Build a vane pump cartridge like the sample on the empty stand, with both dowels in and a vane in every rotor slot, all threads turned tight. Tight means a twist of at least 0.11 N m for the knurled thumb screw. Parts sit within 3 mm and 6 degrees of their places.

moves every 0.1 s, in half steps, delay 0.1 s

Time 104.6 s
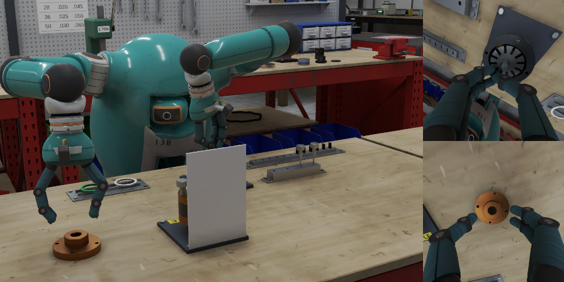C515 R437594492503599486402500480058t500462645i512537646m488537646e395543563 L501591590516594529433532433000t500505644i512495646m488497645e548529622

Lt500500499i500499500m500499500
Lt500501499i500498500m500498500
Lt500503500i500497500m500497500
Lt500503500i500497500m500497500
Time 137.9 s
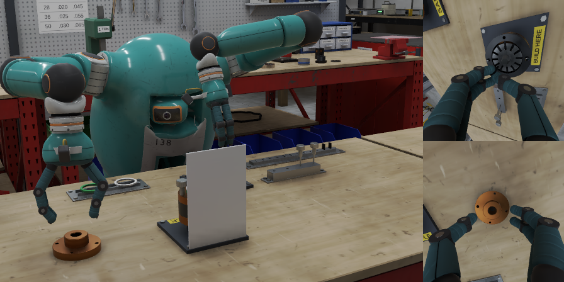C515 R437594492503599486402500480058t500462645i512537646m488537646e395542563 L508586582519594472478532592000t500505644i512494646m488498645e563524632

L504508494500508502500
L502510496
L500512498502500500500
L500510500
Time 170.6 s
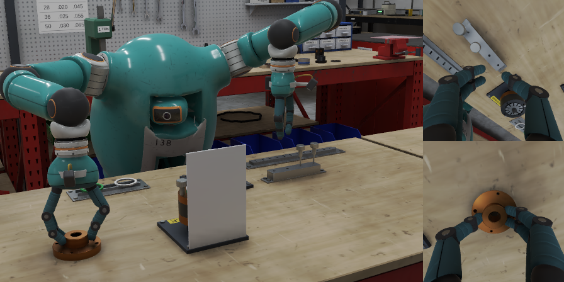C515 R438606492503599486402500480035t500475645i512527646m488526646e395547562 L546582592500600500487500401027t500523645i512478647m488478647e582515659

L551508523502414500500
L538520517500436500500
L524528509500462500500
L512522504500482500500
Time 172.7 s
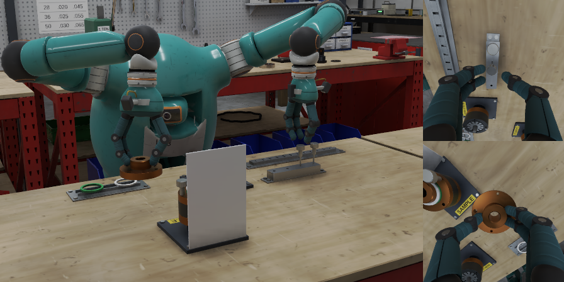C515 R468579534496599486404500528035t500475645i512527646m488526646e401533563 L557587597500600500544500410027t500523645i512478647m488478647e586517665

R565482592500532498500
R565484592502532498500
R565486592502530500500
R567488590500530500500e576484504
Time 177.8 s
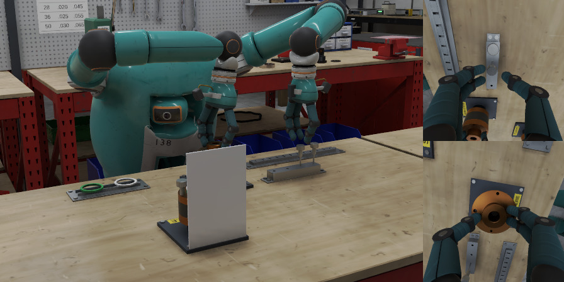C515 R503587584487599491437499578048t500467645i512532646m488532646e439529567 L557587597500600500544500410027t500523645i512478647m488478647e586516665

Rm500502501
Rt500499500
R498488500t500492500i500508500m500509500
R494468498m500510500
R468466493500504498500m500507500
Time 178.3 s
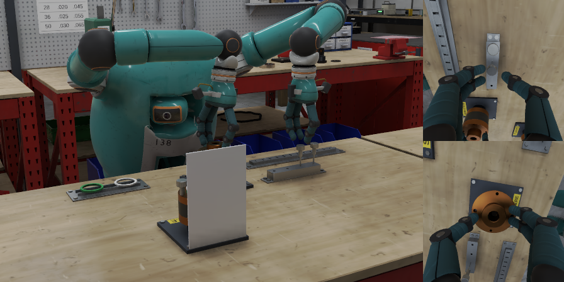C515 R502584583487599491437499578060t500461645i512538647m488538646e438528567 L557587597500600500544500410027t500523645i512478647m488478647e586516665

R422486484502508496500m500502500
R387508477504508494500
R375520473504510494500
R373528474504510496500
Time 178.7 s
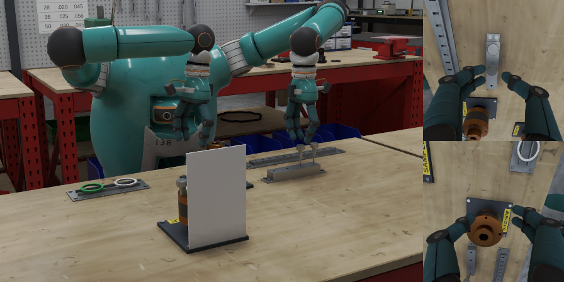C515 R482585579491599494442500582064t500459645i512540646m488541646e415528563 L557587597500600500544500410027t500523645i512478647m488478647e586516665

R375532473506510496500e354512514
R375532473506510494500
R375534475504510494500
R375536475504510496500
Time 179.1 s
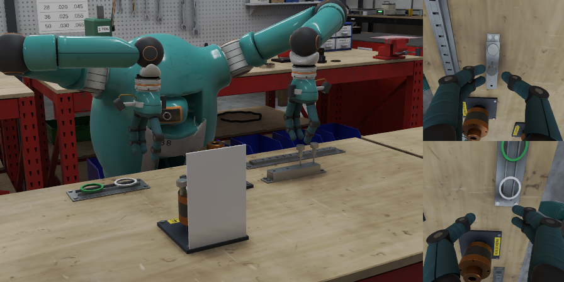C515 R455592574496600497448500586064t500459645i512540646m488541646e383531569 L557587597500600500544500410027t500523645i512478647m488478647e586516665

R377536473504510496500
R389532477504508496500
R411526482502506496500
R444516488500504498500
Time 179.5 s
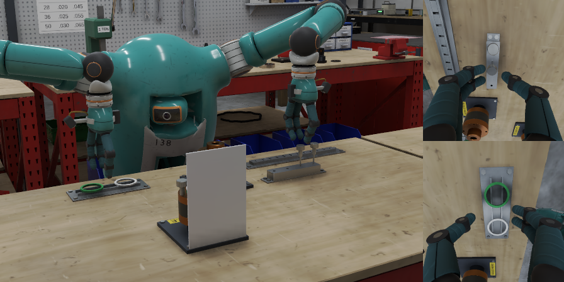C515 R432599569500600500454500589064t500459645i512540646m488541646e359532585 L557587597500600500544500410027t500523645i512478647m488478647e586516665

R476508495
R496502498500502500500
hold
hold
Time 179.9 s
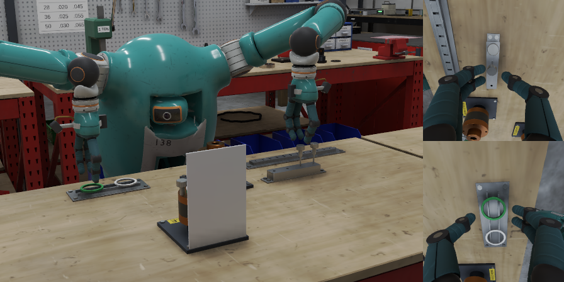C515 R428600568500600500455500589064t500459645i512540646m488541646e357531588 L557587597500600500544500410027t500523645i512478647m488478647e586516665

hold
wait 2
R502512500
R502524500
R502532500
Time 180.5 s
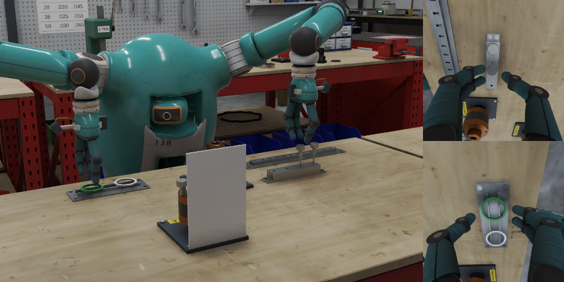C515 R429602568500600500455500589064t500459645i512540646m488541646e357532587 L557587597500600500544500410027t500523645i512478647m488478647e586516665

R502532500t500504500i500496500m500496500
R500526500t500505500i500495500m500495500
R500516500t500505500i500495500m500495500
R500508500t500505500i500495500m500495500
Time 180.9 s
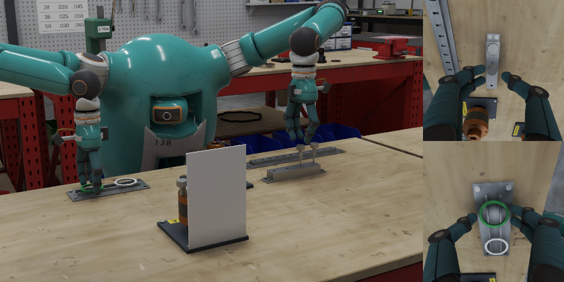C515 R429608568500600500455500589056t500463645i512536646m488537646e358533586 L557587597500600500544500410027t500523645i512478647m488478647e586516665

Rt500505500i500495500m500495500
Rt500505500i500495500m500495500
Rt500499500i500500501m500495500
Rt500503500i500498500m500498500
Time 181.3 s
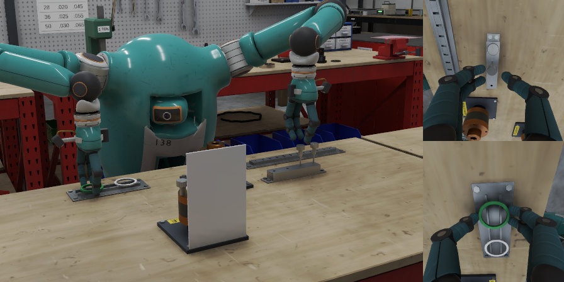C515 R429608568500600500455500589050t500466646i512534647m488533647e358533586 L557587597500600500544500410027t500523645i512478647m488478647e586516665

Rt500509498i500494499m500495499
Rt500515497i500490498m500492498
Ri500490498m500491498
Rt500514497i500488498m500489498
hold
R500496500
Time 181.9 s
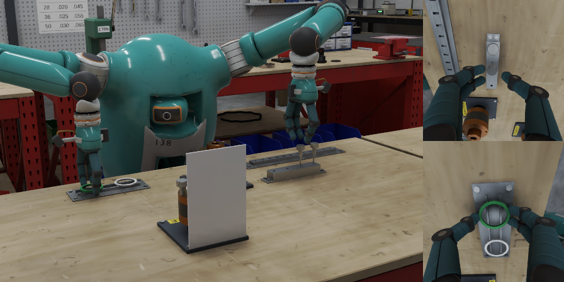C515 R429608568500600500455500589047t500468645i512533647m488532646e358533586 L557587597500600500544500410027t500523645i512478647m488478647e586516665

R500478500
R506454502
R528432505
R554418510e541486467
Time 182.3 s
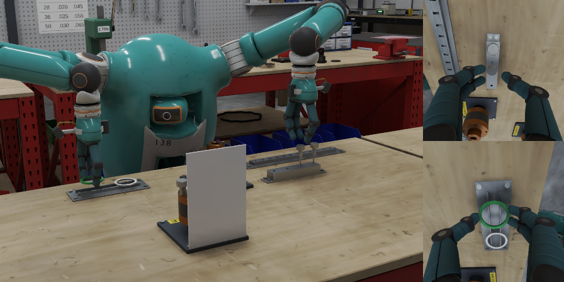C515 R431599569500600500455501589047t500468645i512533647m488532646e359532585 L557587597500600500544500410027t500523645i512478647m488478647e586516665

R582424516e567484446
R601436519e590484435
R611452523
R615460525
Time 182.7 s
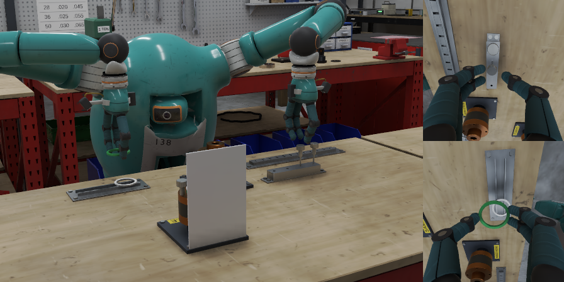C515 R451585573500600500455500589047t500468645i512533647m488532646e377529573 L557587597500600500544500410027t500523645i512478647m488478647e586516665

R617468525
R617474525
R619482525e623486477
R621486525
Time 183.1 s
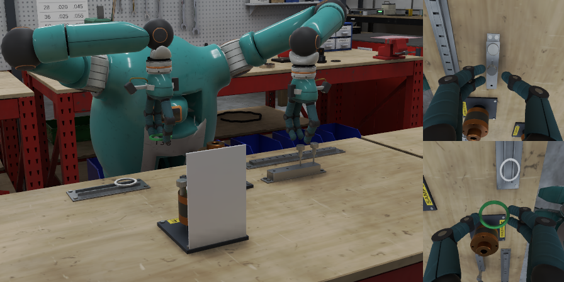C515 R477579578499600500455500589047t500468645i512533647m488532646e404526564 L557587597500600500544500410027t500523645i512478647m488478647e586516665

R621494525
R615502525
R583520518
R546530509
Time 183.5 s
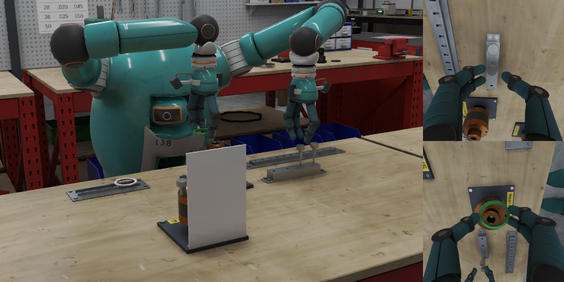C515 R500580583499600500455499589047t500468645i512533647m488532646e428527565 L557587597500600500544500410027t500523645i512478647m488478647e586516665

R518524503
hold
R500500500500500498500
hold
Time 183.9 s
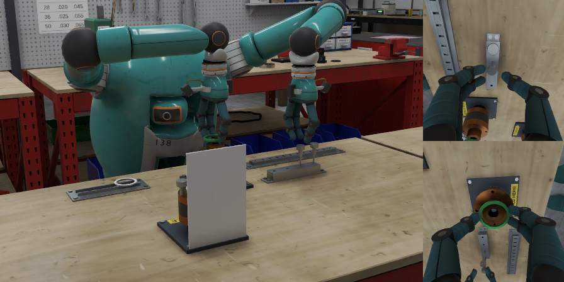C515 R502582583500600500455500589047t500468645i512533647m488532646e430528565 L557587597500600500544500410027t500523645i512478647m488478647e586516665

hold
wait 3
R500502500
R502502500498500502500
R502504500
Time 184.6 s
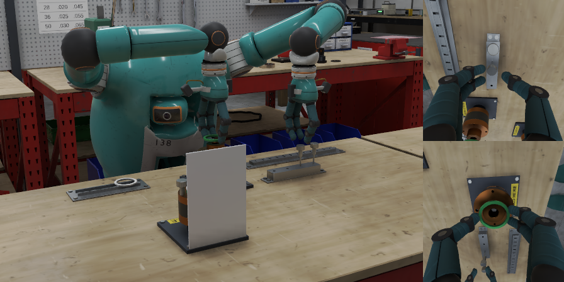C515 R502583583500600499455500589047t500468645i512533647m488532646e431528565 L557587597500600500544500410027t500523645i512478647m488478647e586516665

R502506500
R500510500
R500510500
R500508500
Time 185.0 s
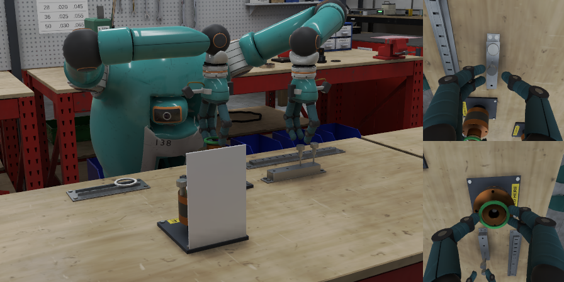C515 R503584583499600499455500589047t500468645i512533647m488532646e431529564 L557587597500600500544500410027t500523645i512478647m488478647e586516665

R500506500
R500508500
R500508500
R500510500
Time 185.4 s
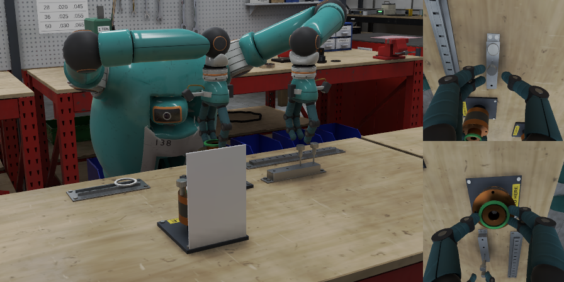C515 R503586583499600499455501589047t500468645i512533647m488532646e431530564 L557587597500600500544500410027t500523645i512478647m488478647e586516665

R500510500
R500508500
R500504500
hold
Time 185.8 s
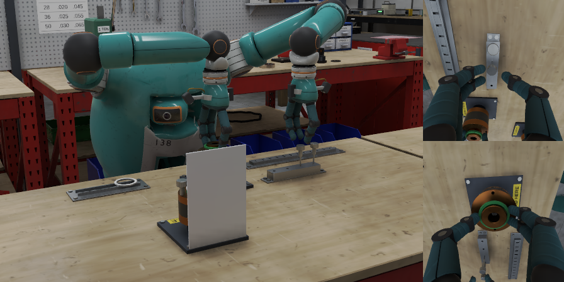C515 R503588583499600499455501589047t500468645i512533647m488532646e431531564 L557587597500600500544500410027t500523645i512478647m488478647e586516665

hold
Rt500510498i500492499m500492499
Rt500504500i500497500m500497500
Rt500499500i500501500m500501500
Rt500498500i500502500m500502500
Rt500497500i500503500m500503500
Rt500496500i500504500m500504500
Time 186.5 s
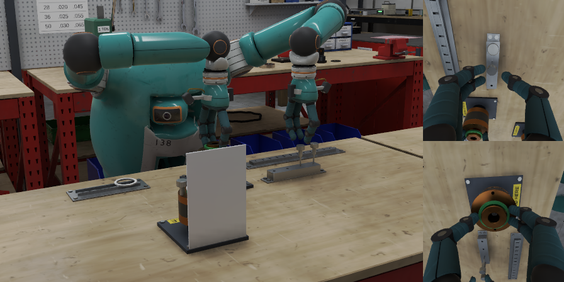C515 R503588583499600499455500589052t500465646i512535647m488534647e431531564 L557587597500600500544500410027t500523645i512478647m488478647e586516665

Rt500496500i500504500m500505500
Rt500497500
Rm500502500
hold
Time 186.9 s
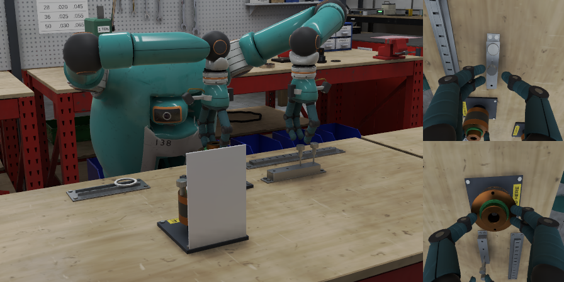C515 R503588583499600499455501589060t500461646i512538647m488538647e431531564 L557587597500600500544500410027t500523645i512478647m488478647e586516665

R500496500
R500480500
R494464498t500497500i500502500m500502500
R460472495
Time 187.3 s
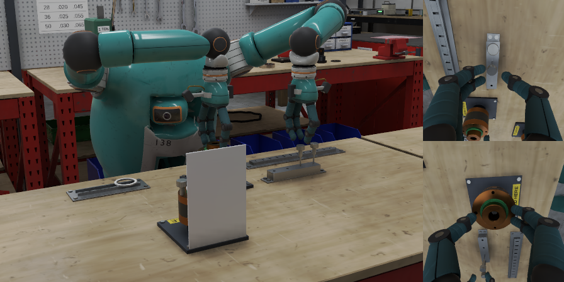C515 R502584583499600499455500589061t500460646i512539647m488539647e431529564 L557587597500600500544500410027t500523645i512478647m488478647e586516665

R420494492t500498500e420490490
R394518489502500500500e394500491
R382532487
R382542489
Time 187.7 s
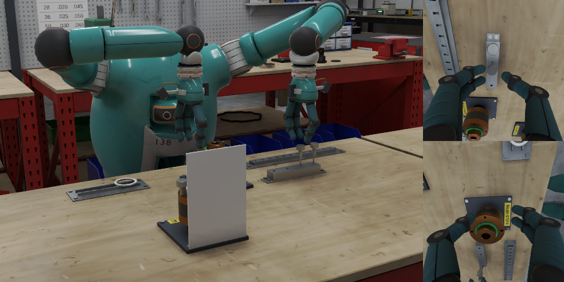C515 R482586581500600499455501589064t500459646i512540647m488540647e409529563 L557587597500600500544500410027t500523645i512478647m488478647e586516665

R382544489
R384544487
R388544489
R408538491
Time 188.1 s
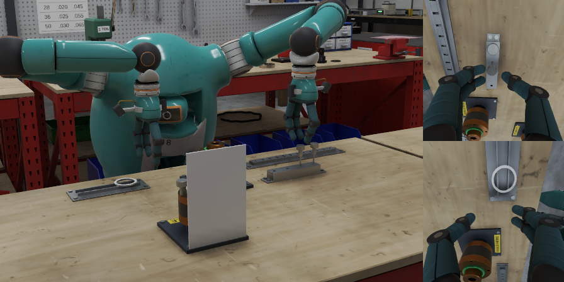C515 R456596579500600499455500589064t500459646i512540647m488540647e383533569 L557587597500600500544500410027t500523645i512478647m488478647e586516665

R434526494
R464514497
hold
hold
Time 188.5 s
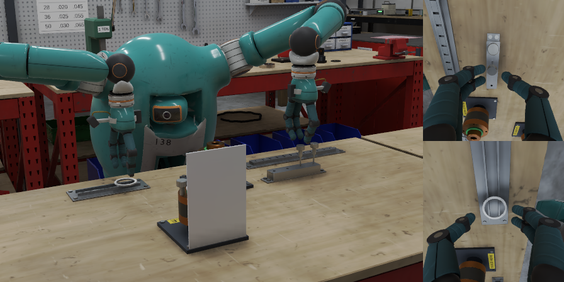C515 R447599578500600500455500589064t500459646i512540647m488540647e373534573 L557587597500600500544500410027t500523645i512478647m488478647e586516665

hold
hold
hold
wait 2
R500512500
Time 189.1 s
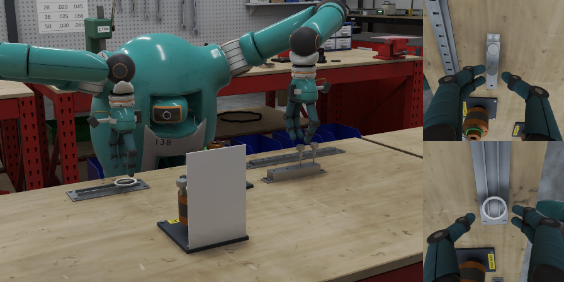C515 R447599578500600500455500589064t500459646i512540647m488540647e374534573 L557587597500600500544500410027t500523645i512478647m488478647e586516665

R500526500
R500534502
R498536502t500504500i500496500m500496500e502510496
R500528500t500505500i500495500m500495500e498502498
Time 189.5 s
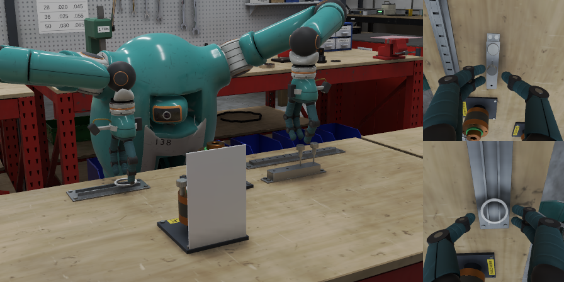C515 R447606578499600500455500589063t500459646i512540647m488540647e374536572 L557587597500600500544500410027t500523645i512478647m488478647e586516665

R500518500500500498500t500505500i500495500m500495500
Rt500505500i500495500m500495500
R500500500t500505500i500495500m500495500
Rt500505500i500495500m500495500
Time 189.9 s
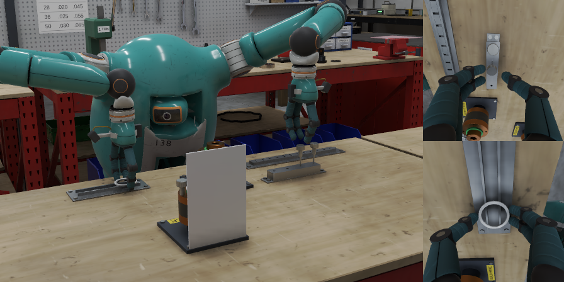C515 R447608578500600500455500589051t500465646i512534647m488533647e374536572 L557587597500600500544500410027t500523645i512478647m488478647e586516665

Rt500501500i500499500m500495500
Rt500505499i500496499m500497499
Rt500511497i500492498m500494498
Rt500515497i500489498m500491498
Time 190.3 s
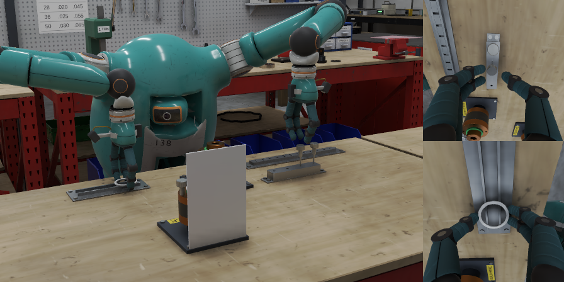C515 R447608578500600500455500589049t500466646i512532647m488532646e374536572 L557587597500600500544500410027t500523645i512478647m488478647e586517665

Rt500514497
Rt500514497i500489498m500490499
Ri500488498
R500498500m500490498
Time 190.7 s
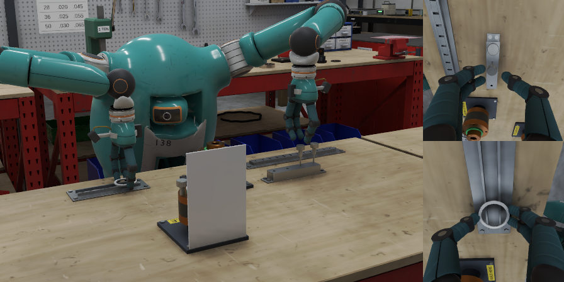C515 R447608578500600500455500589047t500467645i512532647m488532647e374536572 L557587597500600500544500410027t500523645i512478647m488478647e586517665

R500480500
R504456500
R520432501
R542416503
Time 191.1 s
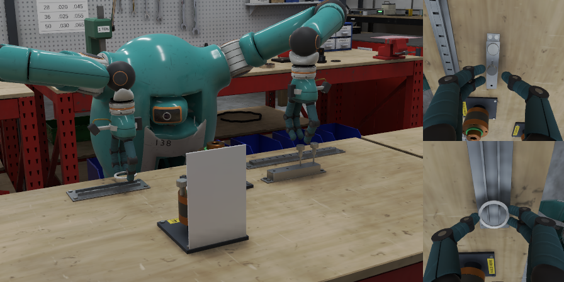C515 R449600578501600500455501589047t500467645i512532647m488531647e375533573 L557587597500600500544500410027t500523645i512478647m488478647e586517665

R568418506
R586430508
R600446509e609474469
R608454509
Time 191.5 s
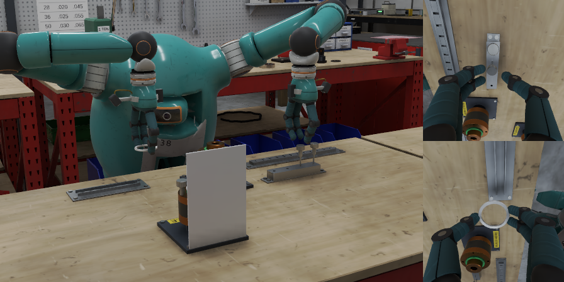C515 R467584580500600500455500589047t500467645i512532647m488531647e393528566 L557587597500600500544500410027t500523645i512478647m488478647e586517665

R612466511
R612476511
R612488511
R608498511
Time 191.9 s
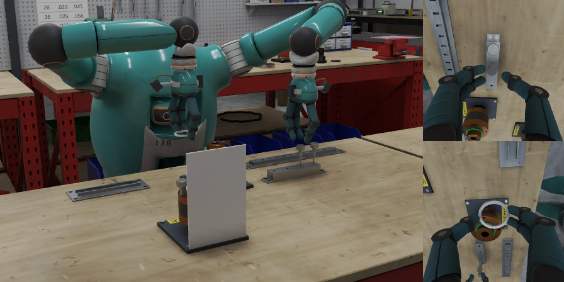C515 R491578582500600500455500589047t500467645i512532647m488531647e419526564 L557587597500600500544500410027t500523645i512478647m488478647e586516665

R578516508
R544526505
R516520502
R504508500
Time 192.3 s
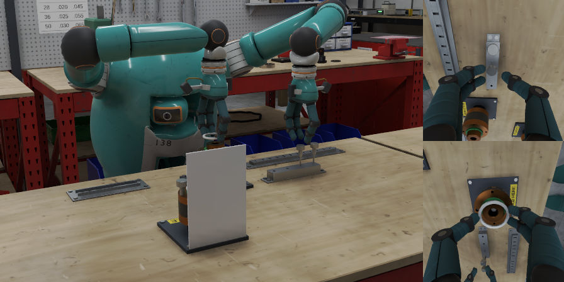C515 R503582583500600500455500589047t500467645i512532647m488531647e430528565 L557587597500600500544500410027t500523645i512478647m488478647e586517665

hold
hold
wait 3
R500502500
R502504500
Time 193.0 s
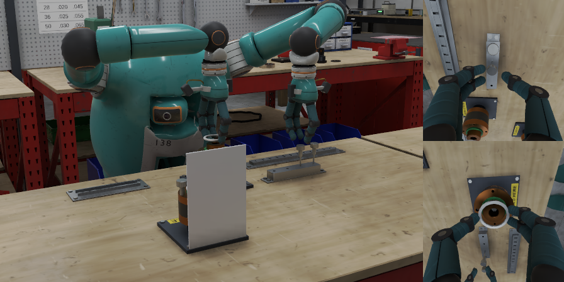C515 R503582583500600500455500589047t500467645i512532647m488531647e430528565 L557587597500600500544500410027t500523645i512478647m488478647e586517665

R502506500500500502500
R502506500
R500508502
R500508500
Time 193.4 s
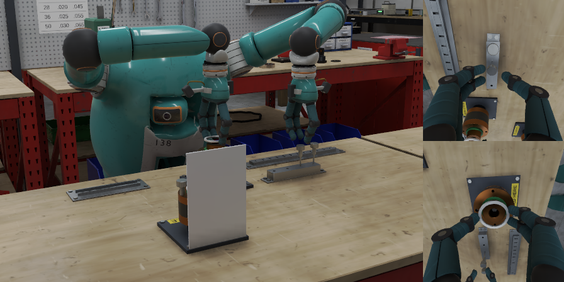C515 R503584583499600500455500589047t500467645i512532647m488531647e431529565 L557587597500600500544500410027t500523645i512478647m488478647e586517665

R500508500
R500508500
R500508500
R500508500
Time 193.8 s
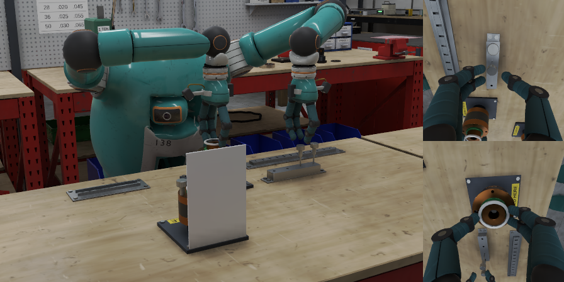C515 R503585584499600500455500589047t500467645i512532647m488531647e431530564 L557587597500600500544500410027t500523645i512478647m488478647e586517665

R500508500
R500510500
R500508500
hold
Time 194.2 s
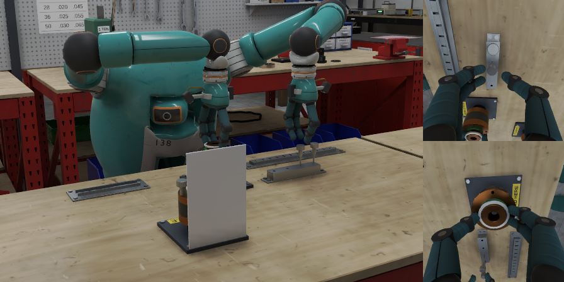C515 R503587583499600500455500589047t500467645i512532647m488531647e431531564 L557587597500600500544500410027t500523645i512478647m488478647e586517665

hold
hold
Rt500507499i500494499m500495499 L498508500
Rt500499500i500499500m500499500 L498518500
Rt500499500i500501500m500501500 L496522502
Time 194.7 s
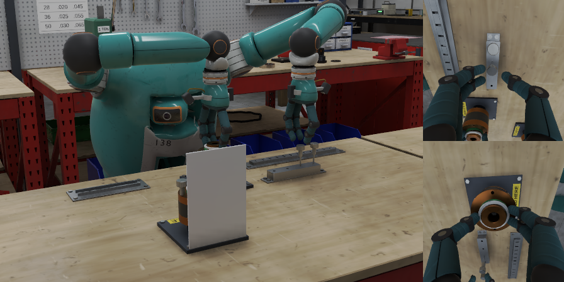C515 R503588583499600500455500589049t500466646i512533647m488532647e431531564 L556589597500600500544500410027t500523645i512478647m488478647e586517664

Rt500498500i500503500m500503500 L498522502t500496500i500504500m500505500
Rt500497500i500504500m500504500 L498518500t500495500i500505500
Rt500495500i500505500m500506500 L500512500t500495500i500505500m500506500
Rt500496500m500504500 L500506500t500495500i500505500m500506500
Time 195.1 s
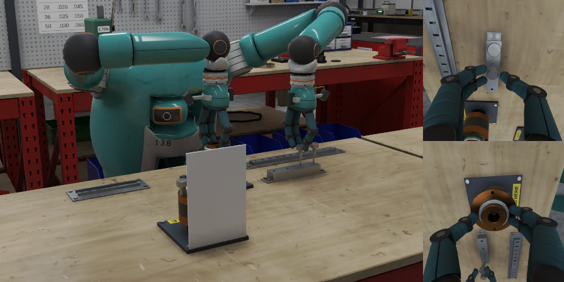C515 R503588583499600500455500589057t500462646i512536647m488536647e431531564 L556593597500600500544500410019t500518645i512482647m488483647e586519664

R500498500 Lt500497500i500502500m500502500
R500480500e498484504 Lt500496499i500503499m500503499
R496460498e492472506 Lt500493497i500505498m500505498
R470450485 Lt500491496i500508497m500507497
